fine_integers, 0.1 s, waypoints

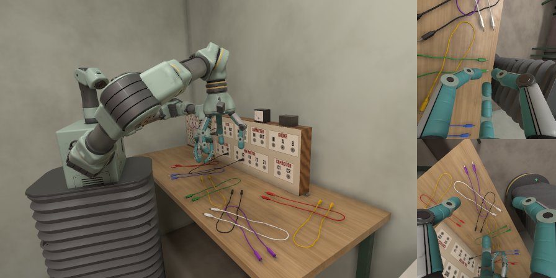R 443 -342 1150, 5 -5 -100, -74 67 -7, 96, tips 0 -56 147, 49 28 147, -49 28 147. L 443 10 991, -26 -46 -85, -41 -74 53, 19, tips 0 18 147, 15 -8 147, -15 -8 147. Base. Camera 258 -975 1330, 21 95 -24, 97 -23 -6
44333,-34236,115048,-12631,28450,-987,9597,0,-5566,14676,4853,2820,14693,-4864,2808,14686,44275,1017,99065,25133,-6418,-1898,1865,0,1759,14691,1505,-841,14662,-1496,-839,14661,0,0,0

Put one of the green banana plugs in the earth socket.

44321,-34140,115076,-12638,28458,-1111,9659,0,-5622,14665,4855,2826,14704,-4831,2833,14601,44269,-980,97070,23987,-9030,-2778,1780,0,1770,14676,1451,-869,14675,-1450,-871,14675,-12,-44,-9
